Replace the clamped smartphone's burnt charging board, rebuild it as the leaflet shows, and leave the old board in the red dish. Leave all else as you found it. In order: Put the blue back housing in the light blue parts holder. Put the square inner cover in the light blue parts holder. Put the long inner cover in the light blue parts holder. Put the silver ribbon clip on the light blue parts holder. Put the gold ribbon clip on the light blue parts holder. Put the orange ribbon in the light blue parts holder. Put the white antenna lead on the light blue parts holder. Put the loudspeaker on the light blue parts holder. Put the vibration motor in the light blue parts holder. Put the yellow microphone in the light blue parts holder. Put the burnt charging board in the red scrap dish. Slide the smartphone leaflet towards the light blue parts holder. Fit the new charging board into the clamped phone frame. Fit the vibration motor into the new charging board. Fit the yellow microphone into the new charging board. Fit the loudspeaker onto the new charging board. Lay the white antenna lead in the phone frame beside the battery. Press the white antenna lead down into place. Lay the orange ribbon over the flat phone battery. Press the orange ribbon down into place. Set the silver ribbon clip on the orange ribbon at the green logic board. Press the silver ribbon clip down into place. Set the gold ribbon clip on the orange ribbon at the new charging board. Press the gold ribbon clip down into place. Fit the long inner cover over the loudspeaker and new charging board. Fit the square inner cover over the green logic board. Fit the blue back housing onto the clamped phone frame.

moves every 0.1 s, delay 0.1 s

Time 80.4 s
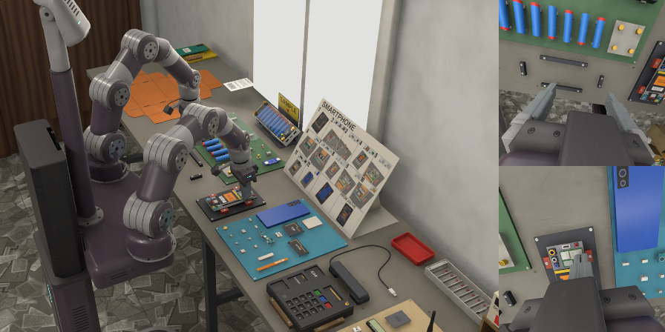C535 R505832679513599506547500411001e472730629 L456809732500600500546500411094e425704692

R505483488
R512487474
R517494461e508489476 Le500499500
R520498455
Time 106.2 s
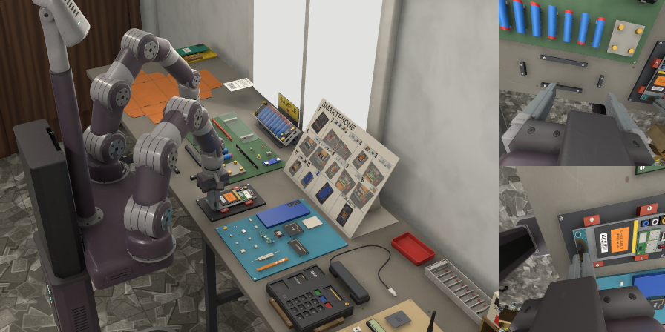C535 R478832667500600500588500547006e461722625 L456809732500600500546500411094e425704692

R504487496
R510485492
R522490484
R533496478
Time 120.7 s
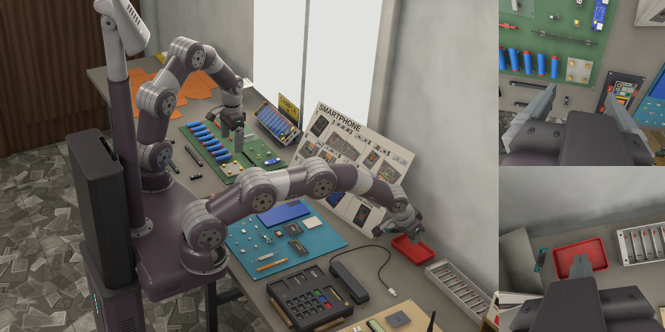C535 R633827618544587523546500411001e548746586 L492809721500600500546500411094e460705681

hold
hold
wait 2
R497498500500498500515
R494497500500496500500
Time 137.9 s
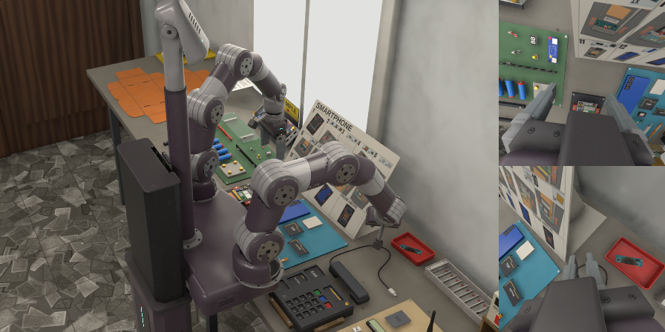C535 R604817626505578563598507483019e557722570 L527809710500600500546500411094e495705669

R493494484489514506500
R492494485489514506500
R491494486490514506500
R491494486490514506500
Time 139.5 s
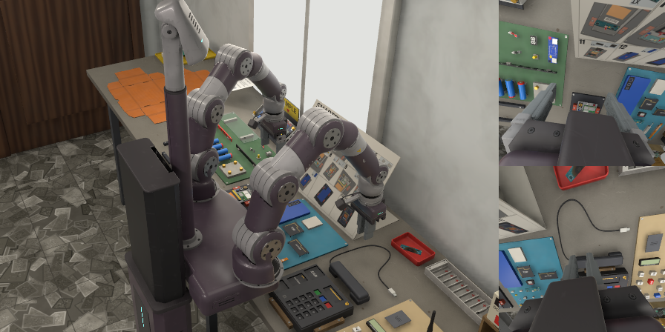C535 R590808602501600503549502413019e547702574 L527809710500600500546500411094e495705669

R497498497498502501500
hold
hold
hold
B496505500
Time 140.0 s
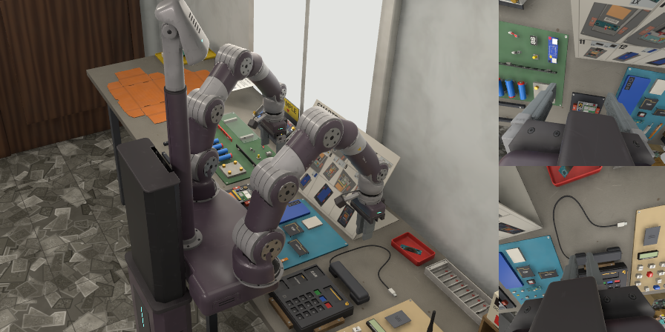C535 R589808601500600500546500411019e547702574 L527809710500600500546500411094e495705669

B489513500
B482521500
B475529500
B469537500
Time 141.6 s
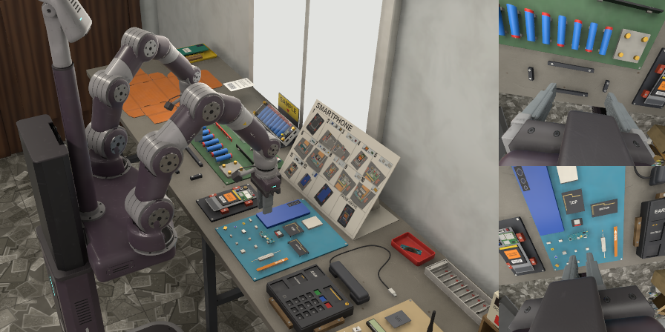C535 R518807630500600500546500411019e478702603 L456809739500600500546500411094e425705698

hold
hold
hold
hold
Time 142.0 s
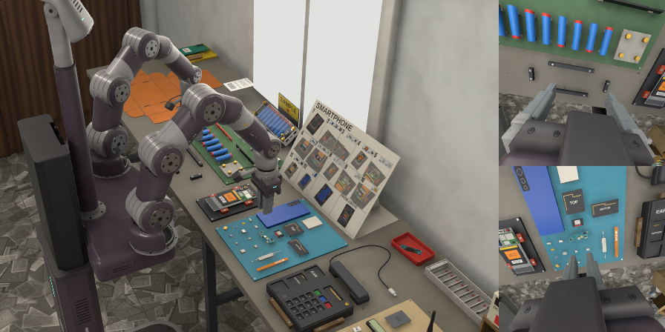C535 R519808630500600500546500411019e477702603 L457809739500600500546500411094e424705698

hold
hold
hold
R501503500500499500497
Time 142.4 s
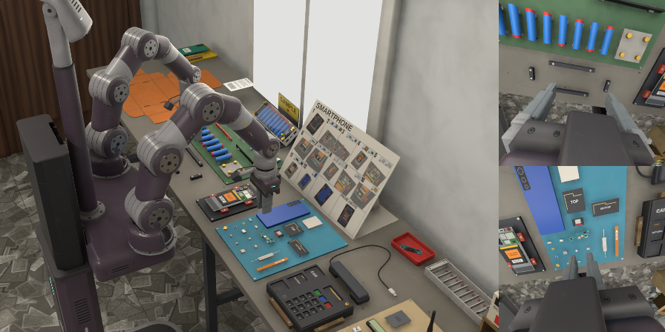C535 R518808630500600500546500411019e477702603 L456809739500600500546500411094e424705698

R502508502
R504516504500498500500
R506523506500496500500
R509530508500495500500
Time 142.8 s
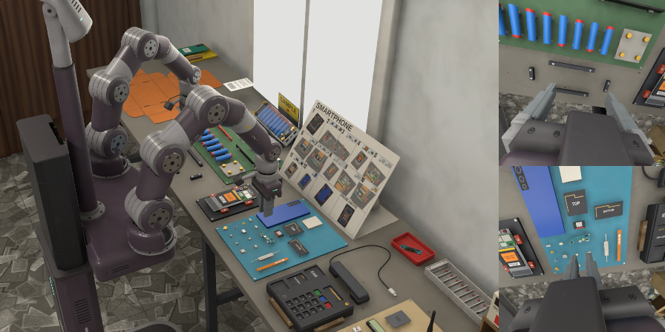C535 R520815632500600500550500413016e481707607 L456809739500600500546500411094e424705698

R510534509501495499500
R508532508501496499500
R506526506500497499500
R504518503500498500500
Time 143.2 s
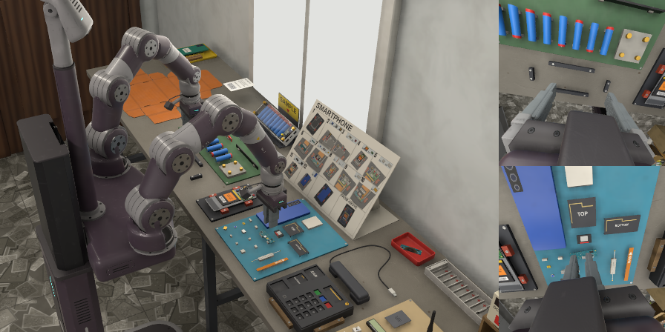C535 R524828636500600500555500416016e488715612 L456809739500600500546500411094e424705698

R502511501
R500505500
hold
R499499499
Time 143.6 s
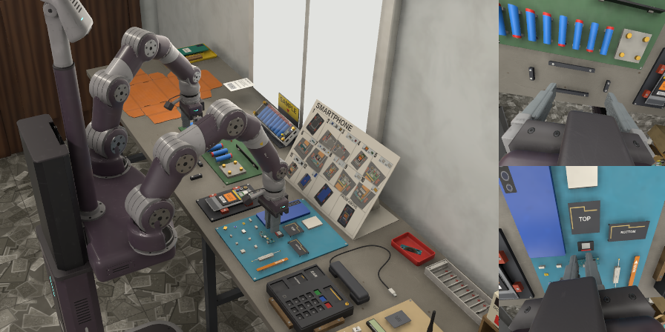C535 R525832637500600500556500417016e491719614 L456809739500600500546500411094e424705698

hold
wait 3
R493506493501501499500
R487512488
R490510491500501500500
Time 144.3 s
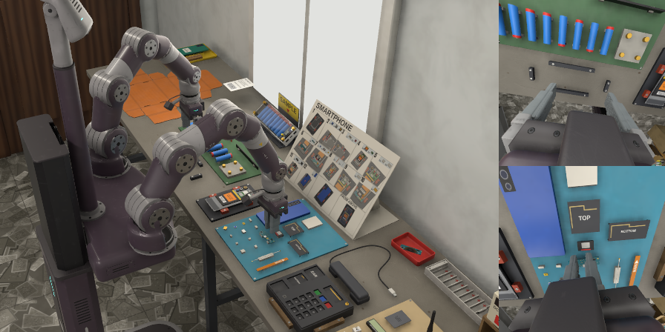C535 R524833636500600500555500417016e490719613 L456809739500600500546500411094e424705698

R496506497
R499503499
R500502499
hold
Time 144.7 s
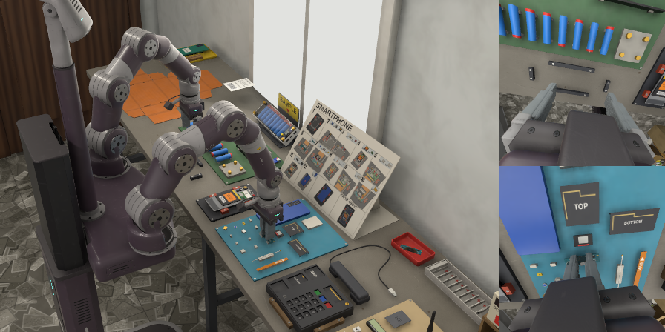C535 R521837634500600500554500416016e491721614 L456809739500600500546500411094e424705698

hold
R500500499500500500496
hold
hold
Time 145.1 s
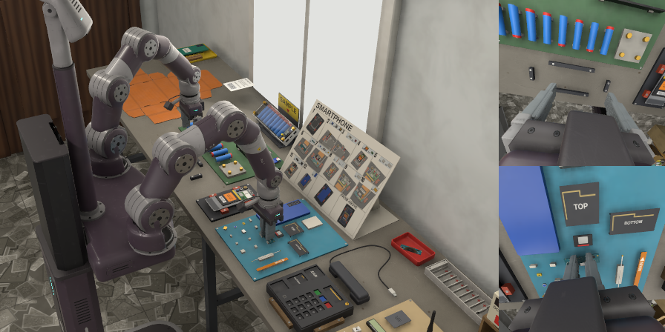C535 R521837634500600500554500416012e491721614 L456809739500600500546500411094e424705698

R500500499500500500497
hold
R499501499500500500497
hold
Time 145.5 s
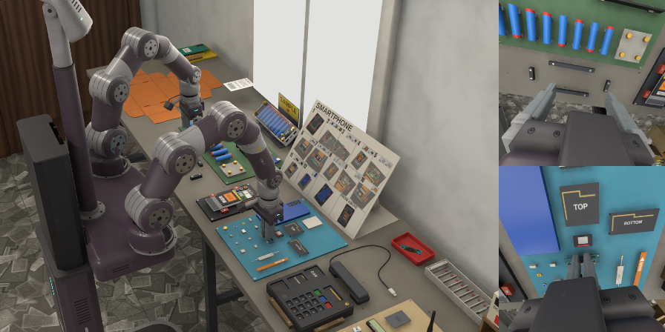C535 R522837634500600500554500416009e491721614 L456809739500600500546500411094e424705698

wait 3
R499498500
R500494500
R500485500
R497478501
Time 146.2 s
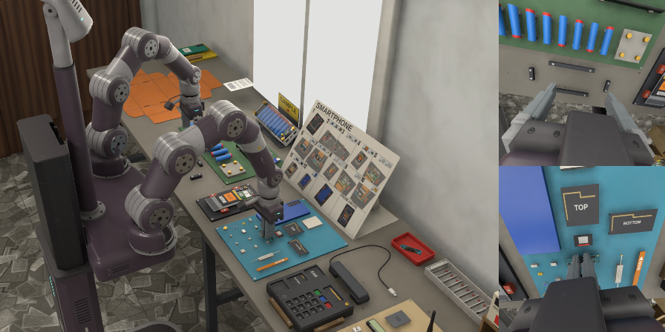C535 R522834634500600500554500416008e490719613 L456809739500600500546500411094e424705698

R488477509500501500500
R477481518500502500500
R469489525500502500500
R465496529500502500500
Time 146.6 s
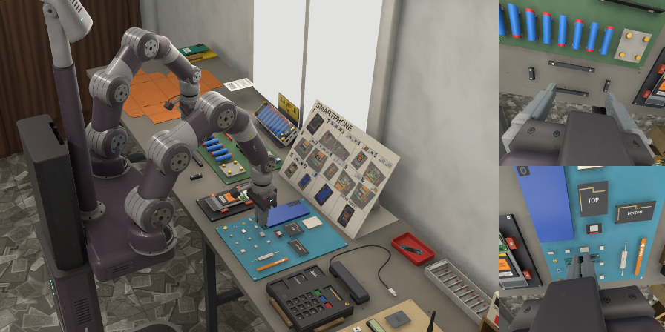C535 R515826640501600500553500415008e484713614 L456809739500600500546500411094e424705698

R463499530500502500500
R463500530501502501500
R463500530501502501500
R463500530501502501500
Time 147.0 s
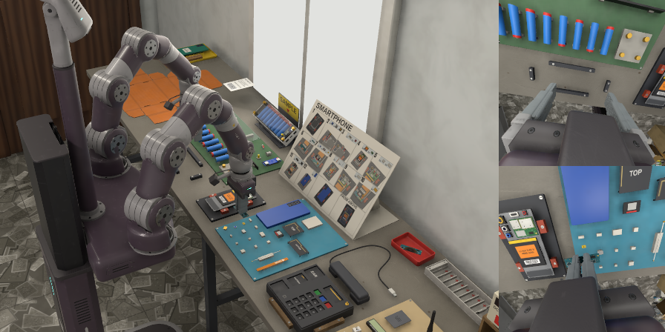C535 R497826655501600500550499413008e472712623 L456809739500600500546500411094e424705698

R463500530500502501500
R464501529500502500500
R469505525
R475509520501501501500
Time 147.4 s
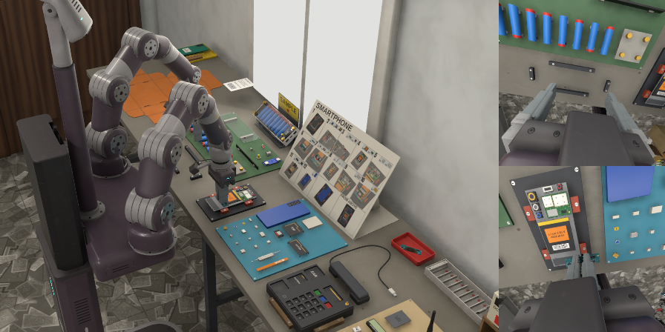C535 R484827667501600499548499412008e465714629 L456809739500600500546500411094e424705698

R484510513
R491510506
R496506502
hold
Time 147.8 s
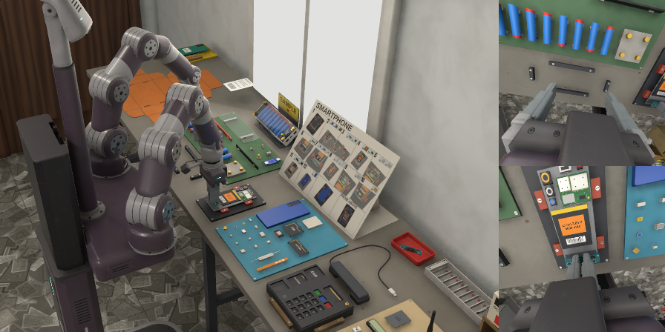C535 R477831672500600500547499412008e462717634 L456809739500600500546500411094e424705698

hold
hold
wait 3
R500504499502500496500
R501508500504500493500
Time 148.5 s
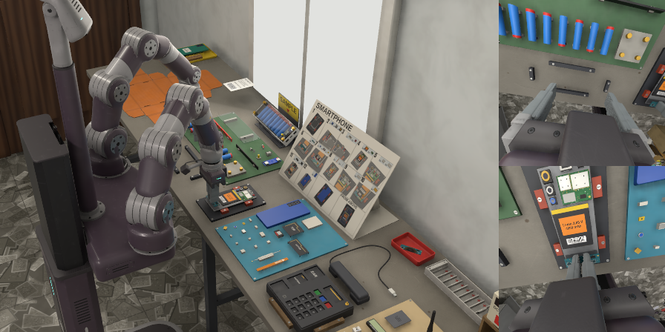C535 R478832672503600501547500412008e461718634 L456809739500600500546500411094e424705698

R500507500503500495500
R499505499
R500503498
R501501498
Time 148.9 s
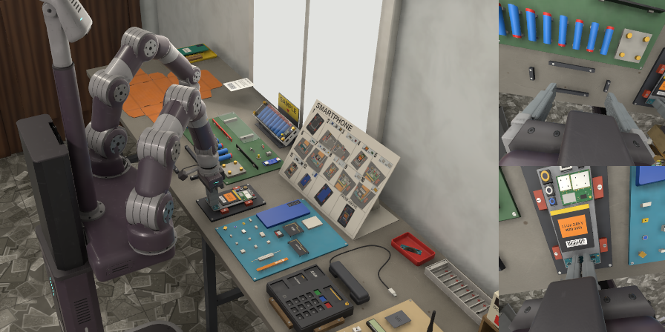C535 R478835673507600503547500412008e461719635 L456809739500600500546500411094e424705698

R500501497
R499501497
R498501498
R497501499500500501500
R498501499499500502500
R499501499498500504500
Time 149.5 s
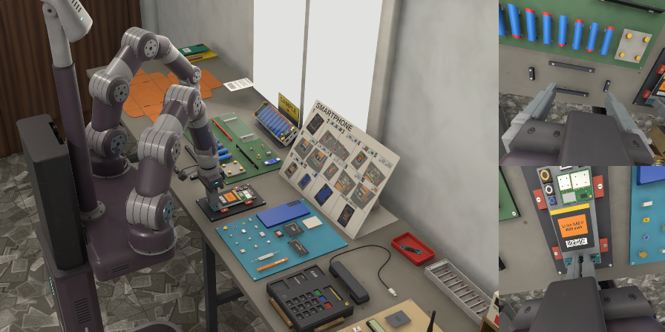C535 R477835673507600504547500412008e460719635 L456809739500600500546500411094e424705698

R500501499498500504500
R500501498498500503500
R501501498499500502500
hold
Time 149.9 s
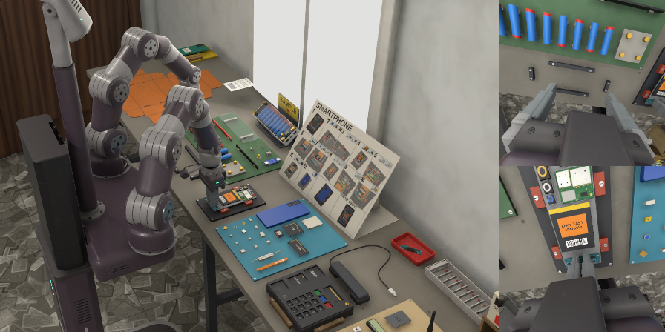C535 R477835672501600500547500412008e463720636 L456809739500600500546500411094e424705698

hold
hold
hold
R500500499500500500508
hold
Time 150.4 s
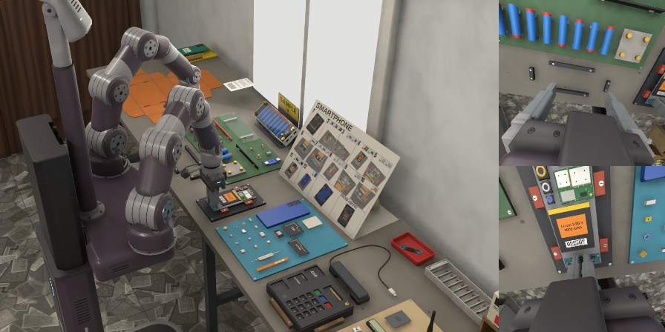C535 R477835672500600500547500412008e463720636 L456809739500600500546500411094e424705698

hold
hold
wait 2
R500495499
R501489498
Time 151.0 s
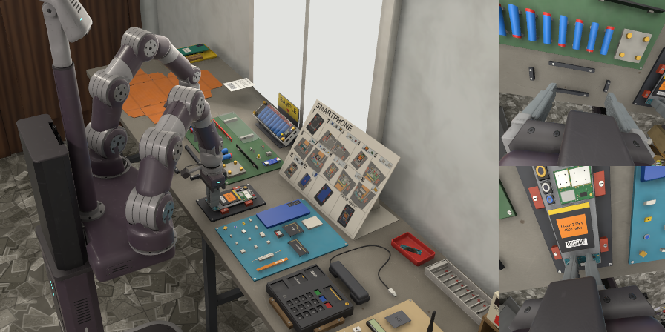C535 R477835672500600500547500412016e463720636 L456809739500600500546500411094e424705698

R505483493
R511481486
R520487476
R528495468
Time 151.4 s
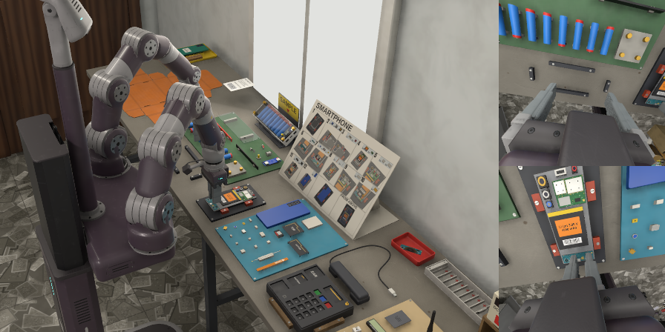C535 R480829670500600501547500412016e463715632 L456809739500600500546500411094e424705698

R531499465
R530501466
R525506470
R520511477
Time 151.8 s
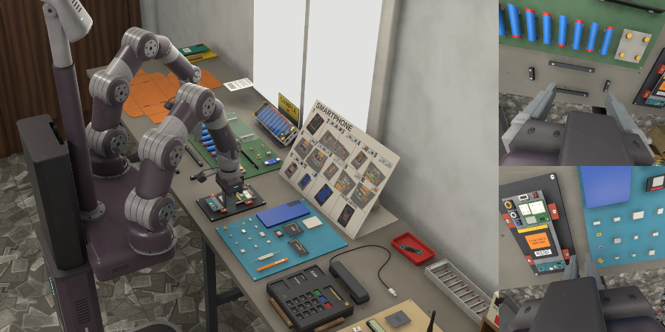C535 R494828654500600501547501412016e473713622 L456809739500600500546500411094e424705699

R513512485
R506510492
R501506496
hold
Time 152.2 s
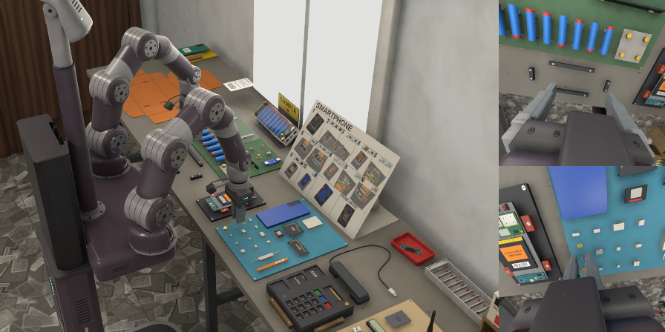C535 R499833648500600500547501412016e476715622 L456809739500600500546500411094e424705698

hold
R500499499
hold
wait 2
R495508497
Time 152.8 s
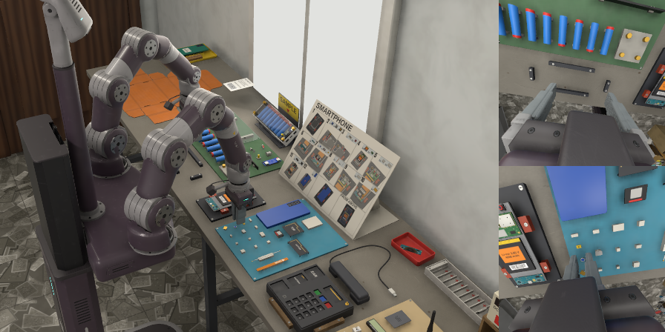C535 R499833648500600500547500412016e476716622 L456809739500600500546500411094e424705698

R491515495
R494513496
R497507497
R499503499
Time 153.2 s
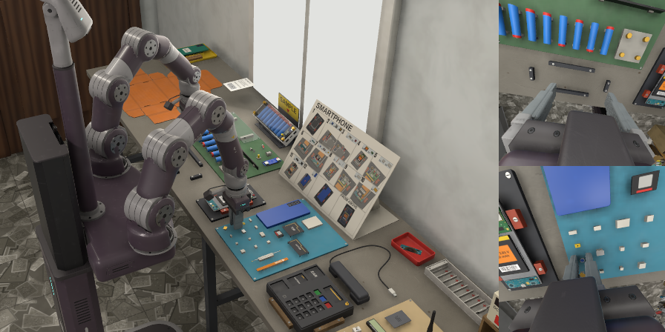C535 R497838647500600500547500412016e477718624 L456809739500600500546500411094e424705698

R500502499
hold
hold
hold
R500500499500500500484
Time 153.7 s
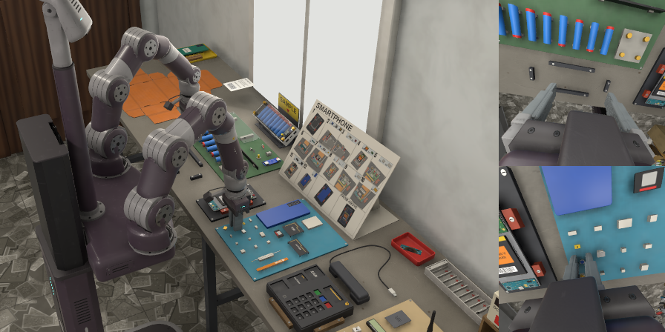C535 R497839647500600500547500412016e477719624 L456809739500600500546500411094e424705699

hold
hold
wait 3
R499497499
R500494499
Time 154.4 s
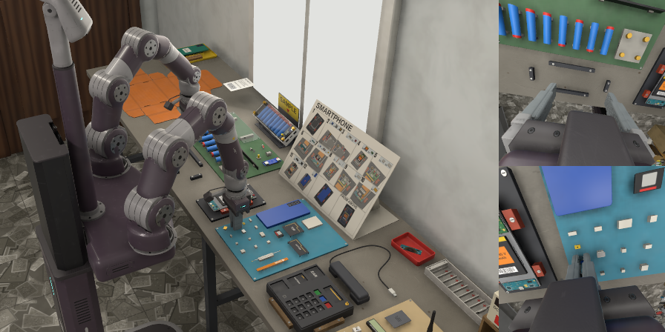C535 R497839647500600500547500412008e477719624 L456809739500600500546500411094e424705698

R500492499
R500490499
R500484499
R498479502
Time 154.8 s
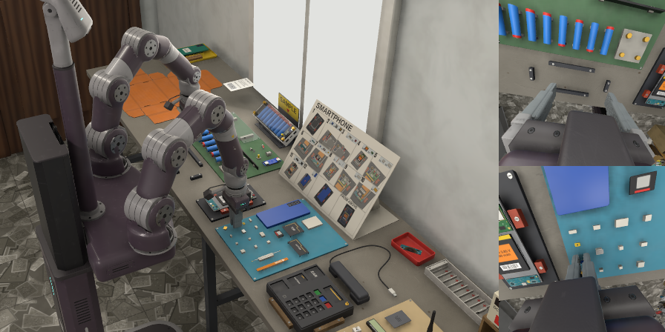C535 R497836647500600500547500412008e476717623 L456809739500600500546500411094e424705698

R489479513
R480483524
R474491532
R472497536
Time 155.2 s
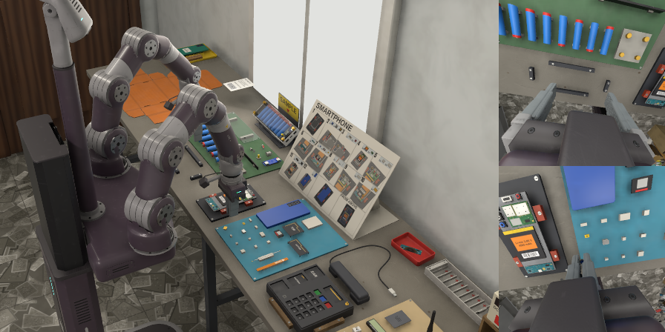C535 R491827655501600500547500412008e468712624 L456809739500600500546500411094e424705698

R471500537
R471500536
R475503531
R480507525
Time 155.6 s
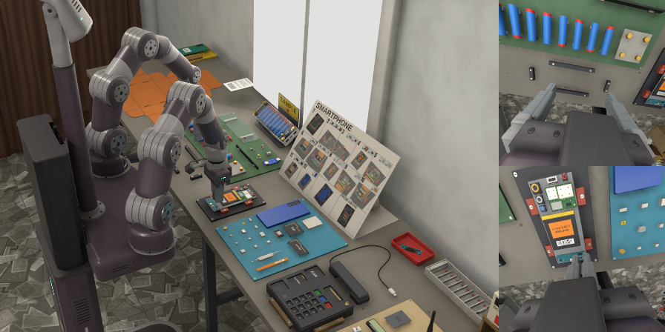C535 R479827671501600499547499412008e461716633 L456809740500600500546500411094e424705698

R486509517
R492509508
R497505502
hold
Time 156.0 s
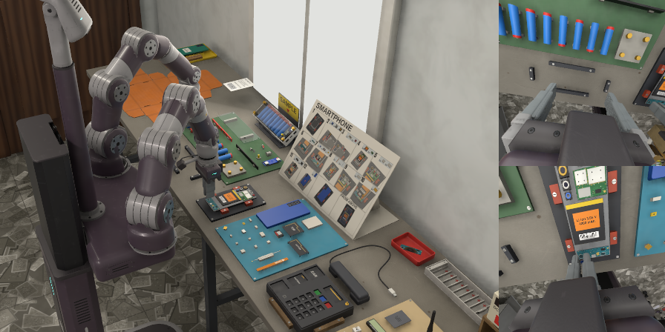C535 R474831678500600500547500412008e460719637 L456809739500600500546500411094e424705698

hold
hold
hold
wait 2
R500504499
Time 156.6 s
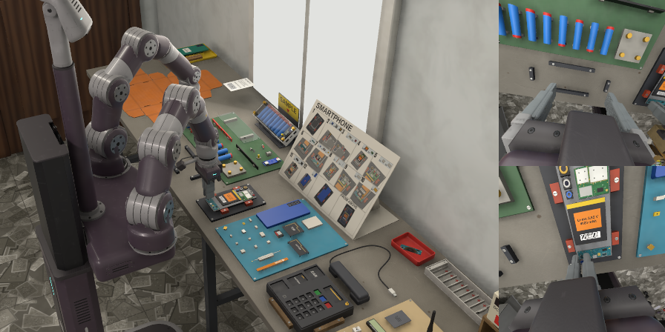C535 R474831678500600500547500412008e460719637 L456809739500600500546500411094e424705698

R499508500
R499508499
R500505499
R500503499
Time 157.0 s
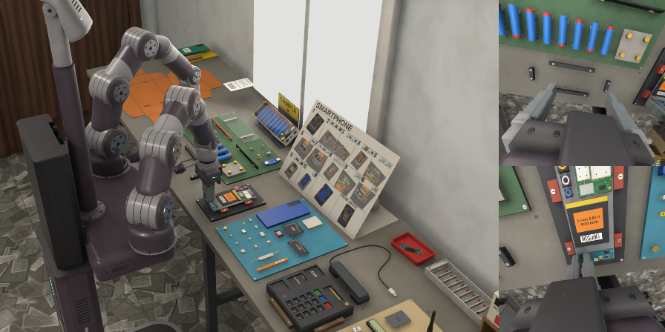C535 R474835678500600500547500412008e460722638 L456809739500600500546500411094e424705698

R500502499
R500504499
R500506499
R500508499
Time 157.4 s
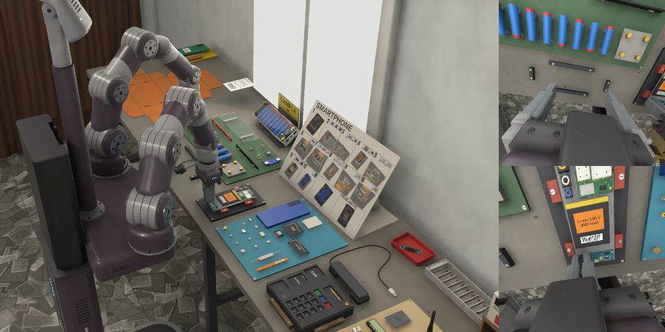C535 R474835678500600500547500412008e460722639 L456809739500600500546500411094e424705698

R500509499
hold
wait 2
R500505499
R500501499
